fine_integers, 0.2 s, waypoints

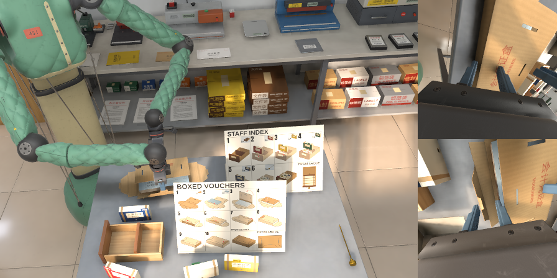R 801 147 93, -5 2 -100, -91 41 6, 36. L 646 219 48, 49 -23 -84, 76 -35 54, 44. Base. Camera 1770 -182 1372, -60 36 -72, 56 83 -5
80102,14724,9333,16806,-26140,-695,3587,64637,21919,4845,22073,14237,4186,4445,0,0,0

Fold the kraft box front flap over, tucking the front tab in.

80268,14612,9333,16817,-26163,-703,3587,64471,22030,4645,22080,14130,4243,2845,1,-2,0
